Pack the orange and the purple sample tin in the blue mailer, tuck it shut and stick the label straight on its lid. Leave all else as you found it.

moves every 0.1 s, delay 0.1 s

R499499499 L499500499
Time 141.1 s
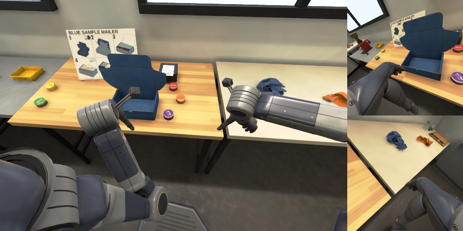C552 R557623333479597511594517529096t515488623i521606624m504606625r487607622l472604602e608556282 L448612334516596523567506426096t515512623i521394624m504394625r487393622l472396602e480627264

R499500499
R498501499500501501500
R495503497499501504500
R491505496498502507500
R488506495498503509500 L500499499
R486507494497504511500
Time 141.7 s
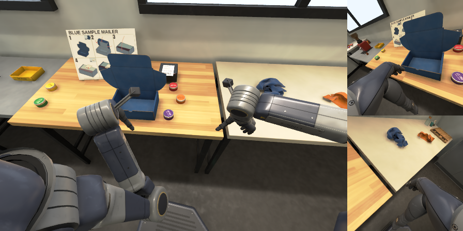C552 R555624332474596510594522527096t515488623i521606624m504606625r487607622l472604602e609558282 L448612334516596523567506426096t515512623i521394624m504394625r487393622l472396602e480627264

R482509493496505514500
R478509493496507516500
R475508492495508518500
R472506492494509521500
R469503493494511524500
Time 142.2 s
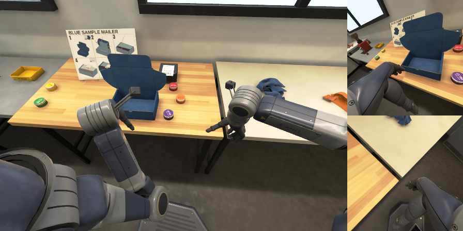C552 R544628328450586507586549514096t515488623i521606624m504606625r487607622l472604602e610567279 L448611334516596523567506426096t515512623i521394624m504394625r487393622l472396602e480627264

R467500494493512526500
R467496495492513528500
R466490498491515530500
R467484501491517531500
R470479504490518533500
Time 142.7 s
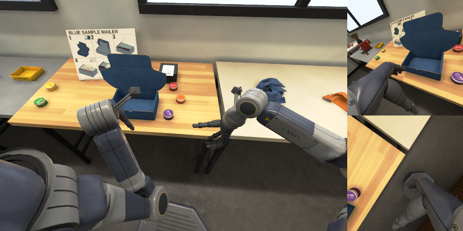C552 R525626326416553513552584486096t515488623i521606624m504606625r487607622l472604602e611584273 L448611334516596523567506426096t515512623i521394624m504394625r487393622l472396602e480627264

R475473508489519535500e489542478
R481468513488520537500
R490464517487521538500
R500462521485522540500
R512461525485523542500
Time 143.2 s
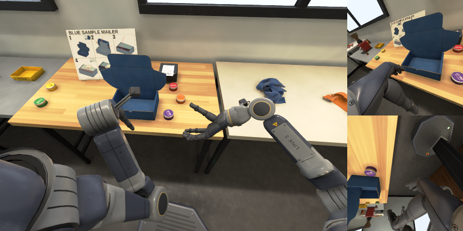C552 R513606335411493546471586457096t515488623i521606624m504606625r487607622l472604602e603609258 L448612334516596523567506426096t515512623i521394624m504394625r487393622l472396602e480627264

R524462527484523543500
R537466528484523544500
R549473527484524545500
R550479527487524546500
R535485527493524540500e460523486
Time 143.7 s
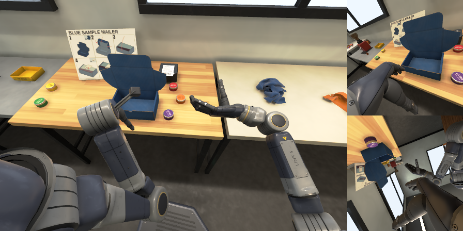C552 R530588350457461581410526465096t515488623i521606624m504606625r487607622l472604602e590623246 L448612334516596523567506426096t515512623i521394624m504394625r487393622l472396602e480627264

R516496527495524530500e467515494
R505510524492523522500e471511495
R502521520488522517500e473509495
R503525514485520511500e479507495
R505521509485519505500e487504497
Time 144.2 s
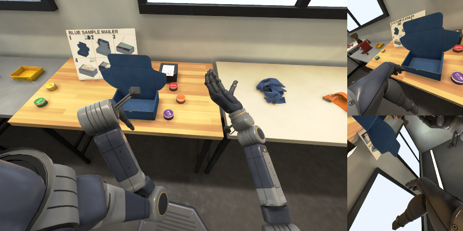C552 R544592366523472593406469513096t515488623i521606624m504606625r487607622l472604602e570632240 L449612334516596523567506426096t515512623i521394624m504394625r487393622l472396602e480627264

R508516504485518500500
R508516500484515498500
R510518497483514498500e498500501
R516520495481513497500e499500502
R520523493479511496500e504499504
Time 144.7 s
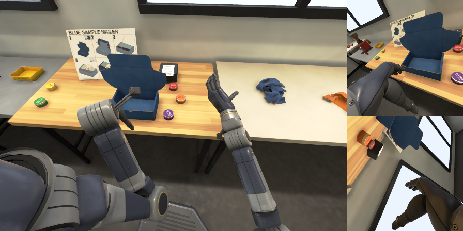C552 R551603367551500586416479549096t515488623i521606624m504606625r487607622l472604602e568633240 L449612334516596523567506426096t515512623i521394624m504394625r487393622l472396602e480627264

R521524492478508495500e509497505
R518526489477504494500e511497506
R511526485476499494500e510497505
R506525482477497496500e510497505
R506523481478497501500e511496506
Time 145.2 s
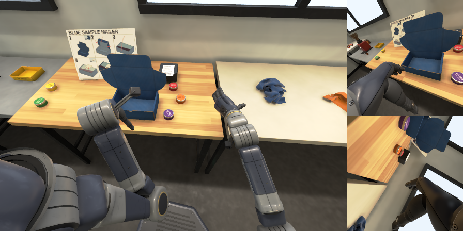C552 R560618361558528576419512558096t515488623i521606624m504606625r487607622l472604602e572631242 L448611334516596523567506426096t515512623i521394624m504394625r487393622l472396602e480627264

R513520482479500510500e512495507
R518514484482505519500e512495507
R520509486485509523500e512495507
R517504487487510523500e511495506
R513500487489509522500e510495506
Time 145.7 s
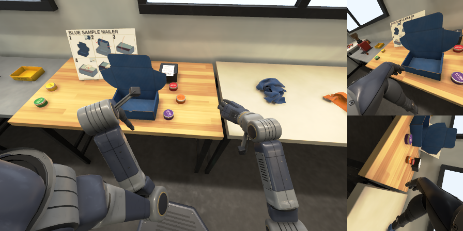C552 R568628352549566557419509558096t515488623i521606624m504606625r487607622l472604602e578629246 L448611334516596523567506426096t515512623i521394624m504394625r487393622l472396602e480627264

R510497487490507520500
R507496487491506517500
R505494488493505515500
R504494490494504513500
R503493491495503511500
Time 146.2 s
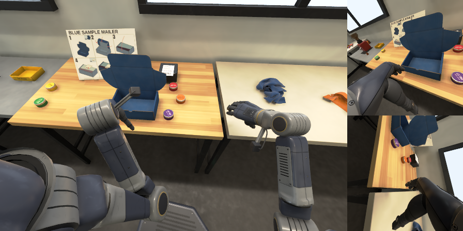C552 R571627345528588540426493567096t515488623i521606624m504606625r487607622l472604602e582627247 L448611334516596523567506426096t515512623i521394624m504394625r487393622l472396602e480627265

R502494492495503509500
R501495493496502507500
R500496495498501505500
R500497497499501503500
R500498498
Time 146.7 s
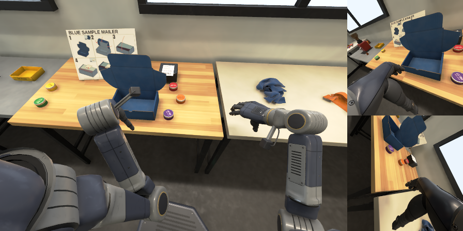C552 R572625341516593532430488570096t515488623i521606624m504606625r487607622l472604602e583626248 L448611334516596523567506426096t515512623i521394624m504394625r487393622l472396602e480627265

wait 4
R499499499
hold
R499499498
hold
R499499499
hold
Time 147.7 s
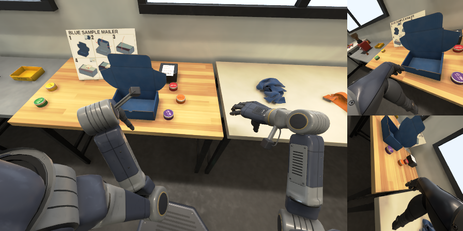C552 R572625341516593532430488571096t515488623i521606624m504606625r487607622l472604602e583626248 L448611334516596523567506426096t515512623i521394624m504394625r487393622l472396602e480627265

B500504501
B501513504
B501526508
B501538511
B501548514
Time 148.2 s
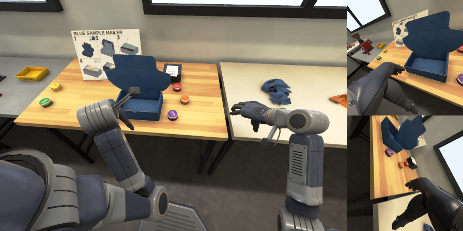C552 R571625341516593532430488571096t515488623i521606624m504606625r487607622l472604602e581626249 L447611334516596523567507426096t515512623i521394624m504394625r487393622l472396602e478627265

B502556516
B502561518
B502563518
B501562518
B501559517
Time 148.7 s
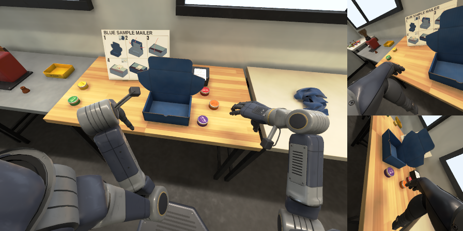C552 R572625341516593532430488571096t515488623i521606624m504606625r487607622l472604602e584626248 L448612334516596523567506426096t515512623i521394624m504394625r487393622l472396602e480627264

B501552515
B501543513
B501533510
B501521506
B501508502
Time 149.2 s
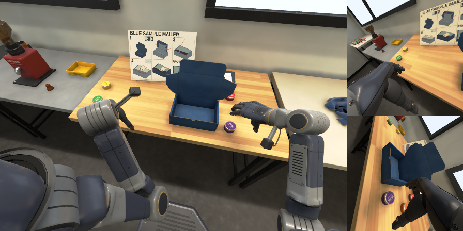C552 R573624341517593532430488571096t515488623i521606624m504606625r487607622l472604602e586626247 L449612334517596523567506426096t515512623i521394624m504394625r487393622l472396602e483627264

hold
hold
hold
hold
hold
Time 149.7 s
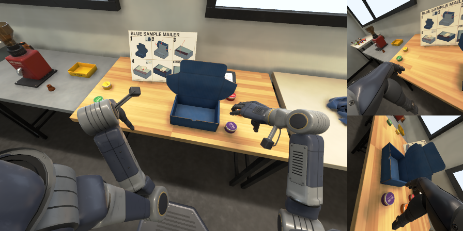C552 R572625341516593532430488571096t515488623i521606624m504606625r487607622l472604602e583626248 L448611334516596523566507426096t515512623i521394624m504394625r487393622l472396602e480627265

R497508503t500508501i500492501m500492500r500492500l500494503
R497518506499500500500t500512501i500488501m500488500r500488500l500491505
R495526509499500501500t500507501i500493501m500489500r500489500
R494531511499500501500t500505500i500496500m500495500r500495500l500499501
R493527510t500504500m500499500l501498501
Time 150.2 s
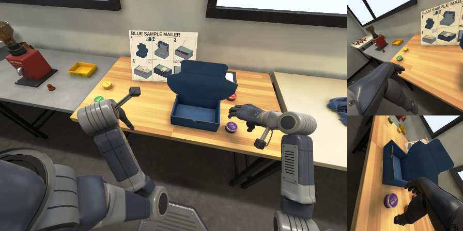C552 R570634344515594531431488571082t515498624i521596626m504595625r488595622l472596607e581628248 L448611334516596523567506426096t515512623i521394624m504394625r487393622l472396602e480627265

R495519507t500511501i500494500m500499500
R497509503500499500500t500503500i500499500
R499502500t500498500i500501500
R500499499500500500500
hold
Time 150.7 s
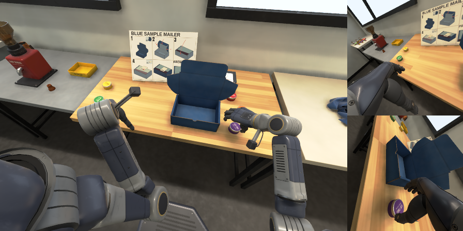C552 R569641347515594530430489570076t515502625i521593626m504593625r488594622l473595607e579629247 L448611334516596523567506426096t515512623i521394624m504394625r487393622l472396602e480627265

hold
R500499499
R503499498500495499500
R507499497500490498500
R512499497499484497500
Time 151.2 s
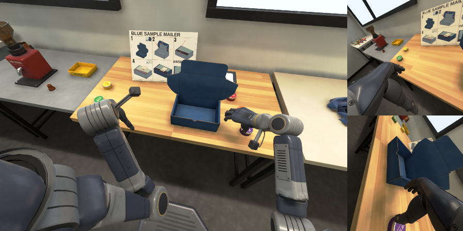C552 R570641346514594531425490565077t515501625i521593626m504593625r488594622l473595607e580628248 L448611334516596523567506426096t515512623i521394624m504394625r487393622l472396602e480627265

R516500496498479497500
R517500496498477497500
R516500496499478497500
R512499496499483497500
R508499497499489498500
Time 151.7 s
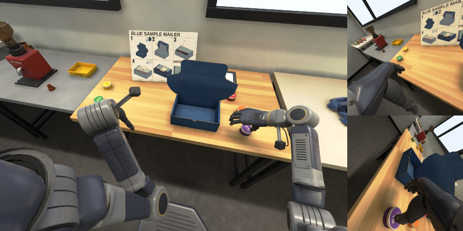C552 R578641345508594533406496535077t515501625i521593626m504593625r488594622l473595607e589622252 L448611334516596523567506426096t515512623i521394624m504394625r487393622l472396602e480627264

R503500498500494499500
hold
hold
hold
R502499499500504500500
R506499499500509500500
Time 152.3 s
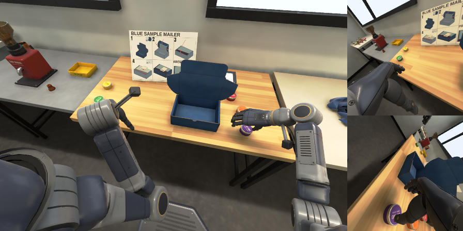C552 R580641345507594533404497528077t515501625i521593626m504593625r488594622l473595607e591620254 L448611334516596523567506426096t515512623i521394624m504394625r487393622l472396602e480627264

R510499498500513500500
R512499497500515500500
R510499497500513500500e498504491
R507499498500509499500
R504499499500505499500
